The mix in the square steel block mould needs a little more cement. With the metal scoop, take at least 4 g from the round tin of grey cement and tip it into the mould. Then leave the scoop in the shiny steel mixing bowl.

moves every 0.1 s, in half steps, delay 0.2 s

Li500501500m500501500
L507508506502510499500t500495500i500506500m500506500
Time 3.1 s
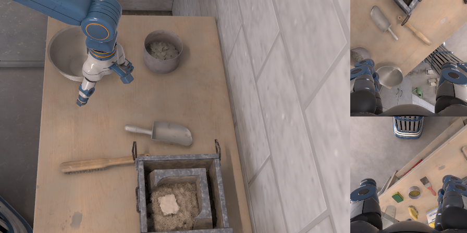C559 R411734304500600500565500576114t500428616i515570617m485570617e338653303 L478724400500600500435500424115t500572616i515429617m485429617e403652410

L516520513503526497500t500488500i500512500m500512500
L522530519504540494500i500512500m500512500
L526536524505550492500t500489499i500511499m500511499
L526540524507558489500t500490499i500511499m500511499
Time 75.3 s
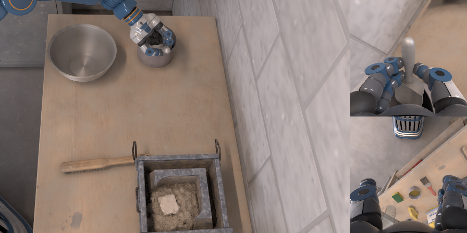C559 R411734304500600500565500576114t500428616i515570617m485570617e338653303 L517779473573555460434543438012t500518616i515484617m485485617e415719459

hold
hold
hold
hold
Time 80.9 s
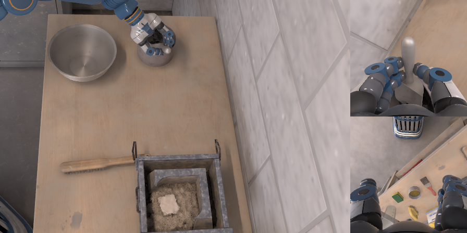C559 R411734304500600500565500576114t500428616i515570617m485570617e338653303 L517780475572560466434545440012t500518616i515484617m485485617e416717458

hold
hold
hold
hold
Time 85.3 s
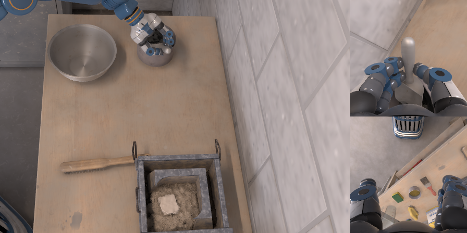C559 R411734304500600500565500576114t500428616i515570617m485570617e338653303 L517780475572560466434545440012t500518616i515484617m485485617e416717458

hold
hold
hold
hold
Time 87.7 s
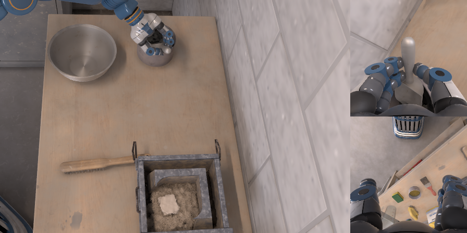C559 R411734304500600500565500576114t500428616i515570617m485570617e338653303 L517780475572560466434545440012t500518616i515484617m485485617e416717458

hold
L501500497508500503500
L502498495515498505500
L502500493521498505500
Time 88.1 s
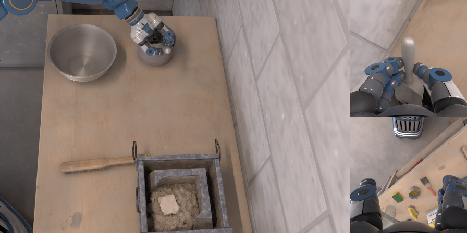C559 R411734304500600500565500576114t500428616i515570617m485570617e338653303 L517780475572561467434545440012t500518616i515484617m484485617e416717458

L502504493526500505500
L503506490528500506500
L503506490531500508500
L503506486531500509500
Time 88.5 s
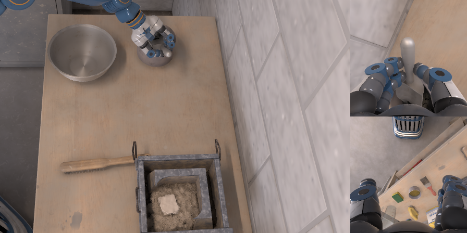C559 R411734304500600500565500576114t500428616i515570617m485570617e338653303 L518780473570568478432552448012t500518616i515484617m484485617e417710456

L504506483531500509500
L506506481533500507500
L506506481533500507500
L504508481531500509500
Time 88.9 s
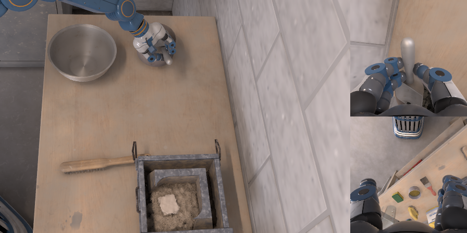C559 R411734304500600500565500576114t500428616i515570617m485570617e338653303 L519782470565576495429558461012t500518616i515484617m484485617e421702449

L504510481531500509500
L502510484531498508500
L503508486528498506500
L502506489524500506500
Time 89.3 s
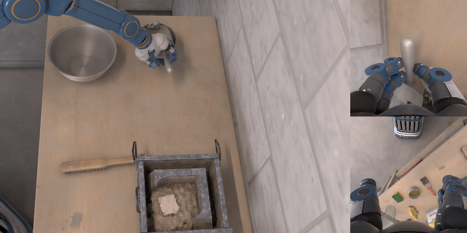C559 R411734304500600500565500576114t500428616i515570617m485570617e338653303 L520784466560579514425561475012t500518616i515484617m484485617e427698437

L502504493519500506500
L499502498512500504500
L499500498504500500500t501485492m500508495
hold
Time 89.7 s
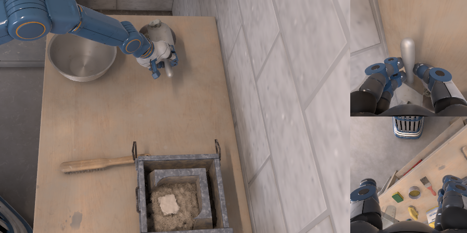C559 R411734304500600500565500576114t500428616i515570617m485570617e338653303 L521786464557578527422561485012t500518616i515484617m484485617e433698424

hold
hold
hold
hold
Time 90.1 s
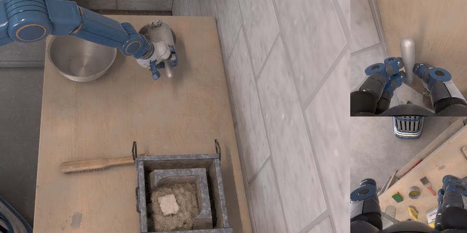C559 R411734304500600500565500576114t500428616i515570617m485570617e338653303 L520786464557578527422561486012t500518616i515483617m484485617e433698423

hold
hold
hold
hold
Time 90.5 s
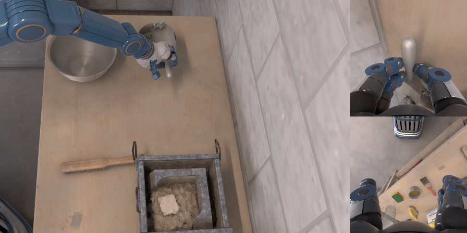C559 R411734304500600500565500576114t500428616i515570617m485570617e338653303 L521786464557578527422562486011t500518616i514484617m484486616e433698423

hold
hold
hold
hold
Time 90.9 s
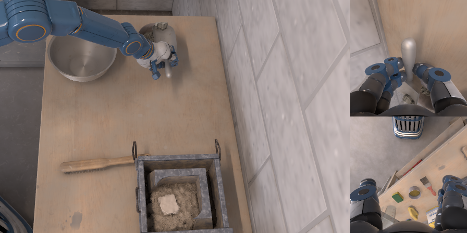C559 R411734304500600500565500576114t500428616i515570617m485570617e338653303 L520786464557578527422562486011t500518616i514484617m484486616e433698422

hold
L501498502497496499500
L503496501494490496500
L505494502493488494500t501486491i499515491
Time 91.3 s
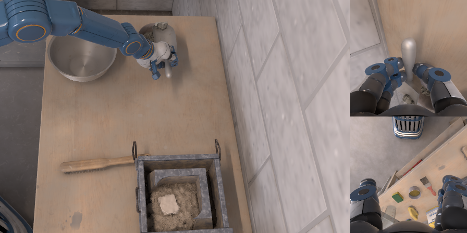C559 R411734304500600500565500576114t500428616i515570617m485570617e338653303 L520786464557578527423562485011t500518616i515484617m484486616e433698422

L505494502493486492500
L504492505490482491500
L505490507488482490500
L505488507483484489500
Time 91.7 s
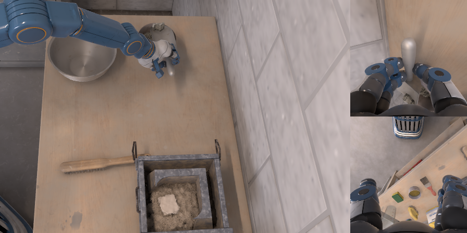C559 R411734304500600500565500576114t500428616i515570617m485570617e338653303 L522785464558576529428564474011t500518616i515484617m484486616e434698421

L502488510481486490500
L501488513480488493500
L501488515480490493500
L499490515477490491500
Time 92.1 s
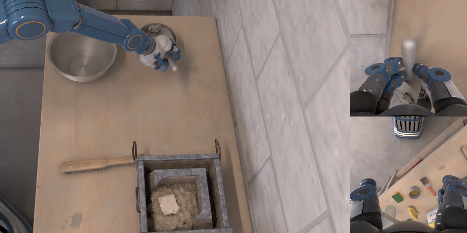C559 R411734304500600500565500576114t500428616i515570617m485570617e338653303 L522783466560576526437565457010t500517616i515484617m484486616e433697424

L496492517477492491500
L494492517477496491500
L494494517477498491500
L494496517481498490500
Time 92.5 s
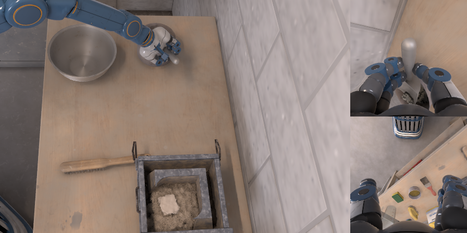C559 R411734304500600500565500576114t500428616i515570617m485570617e338653303 L522781470563575518444560443010t500517616i515484617m484486616e429697433

L496498517484498491500i499515491m500506497
L496498512487500494500
L495500510490500495500
hold
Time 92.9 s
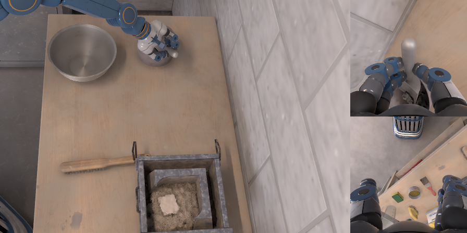C559 R411734304500600500565500576114t500428616i515570617m485570617e338653303 L521780473568573508449555434010t500517616i515484617m484486616e424698443

hold
hold
hold
hold
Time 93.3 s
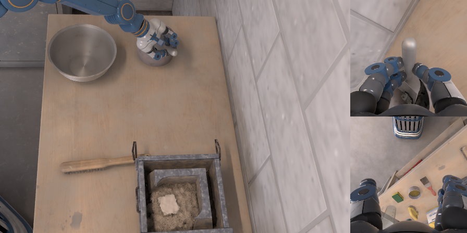C559 R411734304500600500565500576114t500428616i515570617m485570617e338653303 L520780474569572506450553432010t500517616i516484617m485486616e422700447

hold
hold
hold
hold
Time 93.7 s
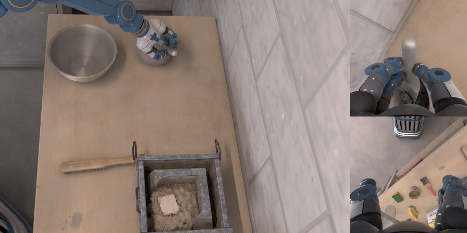C559 R411734304500600500565500576114t500428616i515570617m485570617e338653303 L520780474569572506450553432010t500517616i516484617m485486616e422700447

hold
hold
hold
hold
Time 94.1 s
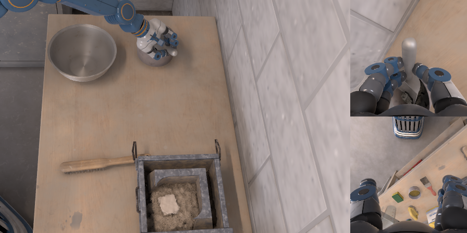C559 R411734304500600500565500576114t500428616i515570617m485570617e338653303 L520780474569572506450553432010t500517616i516484617m485486616e422700447

hold
hold
hold
hold
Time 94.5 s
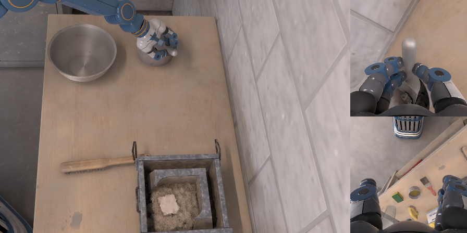C559 R411734304500600500565500576114t500428616i515570617m485570617e338653303 L521780474569572506450553432010t500517616i516484617m485486616e422700447

hold
hold
hold
hold
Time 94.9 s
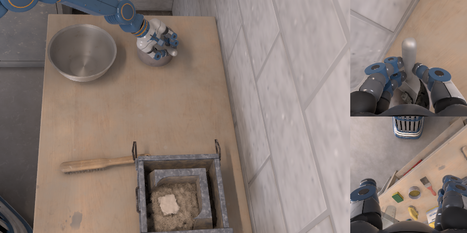C559 R411734304500600500565500576114t500428616i515570617m485570617e338653303 L521780474569572506450553432010t500517616i516484617m485486616e422700447

hold
hold
hold
hold
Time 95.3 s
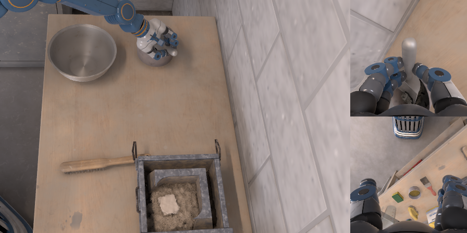C559 R411734304500600500565500576114t500428616i515570617m485570617e338653303 L521780474569572506450553432010t500517616i516484617m485486616e422700447

hold
hold
hold
hold
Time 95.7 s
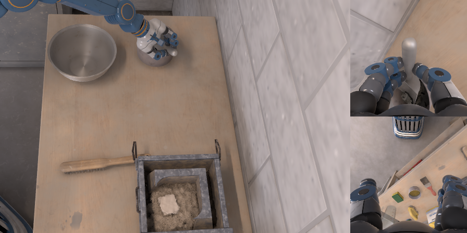C559 R411734304500600500565500576114t500428616i515570617m485570617e338653303 L521780474569572506450553432010t500517616i516484617m485486616e422700447

hold
hold
hold
hold
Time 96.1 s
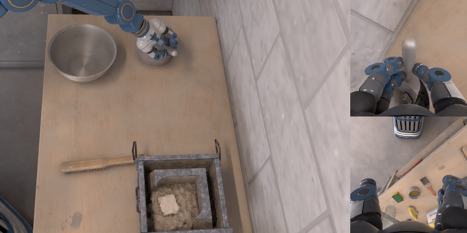C559 R411734304500600500565500576114t500428616i515570617m485570617e338653303 L520780474569572506450553432010t500517616i516484617m485486616e422700447

hold
hold
hold
hold
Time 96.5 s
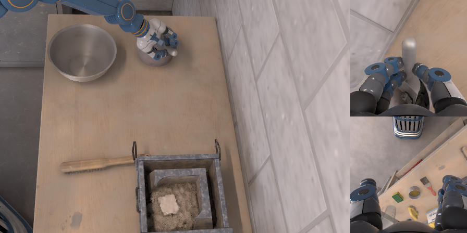C559 R411734304500600500565500576114t500428616i515570617m485570617e338653303 L520780474569572506450553432010t500517616i516484617m485486616e422700447

hold
hold
hold
hold
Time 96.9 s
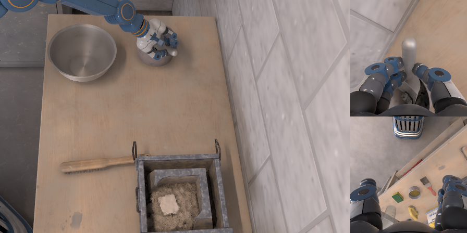C559 R411734304500600500565500576114t500428616i515570617m485570617e338653303 L520780474569572506450553432010t500517616i516484617m485486616e422700447

hold
hold
hold
hold
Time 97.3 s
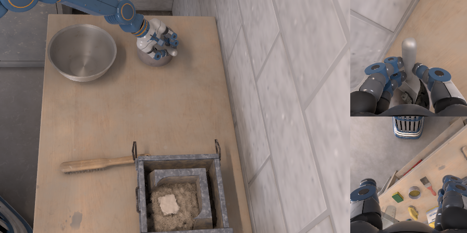C559 R411734304500600500565500576114t500428616i515570617m485570617e338653303 L521780474569572506450553432010t500517616i516484617m485486616e422700447

hold
Lt501486491i498516490m499505497
hold
hold
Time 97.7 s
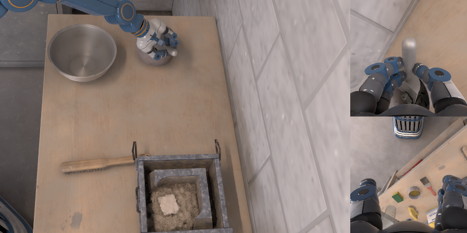C559 R411734304500600500565500576114t500428616i515570617m485570617e338653303 L520780474569572506450553432010t500517616i516484617m485486616e422700447

hold
hold
hold
hold
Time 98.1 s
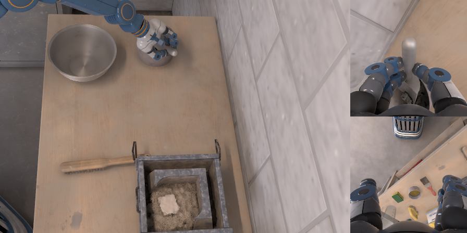C559 R411734304500600500565500576114t500428616i515570617m485570617e338653303 L521780474569572506450553432010t500517616i516484617m485485616e422700447

hold
hold
hold
hold
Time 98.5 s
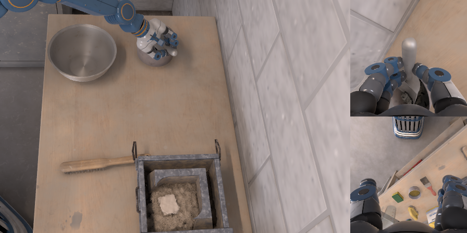C559 R411734304500600500565500576114t500428616i515570617m485570617e338653303 L521780474569572506450553432010t500517616i516484617m485485616e422700447

hold
hold
hold
hold
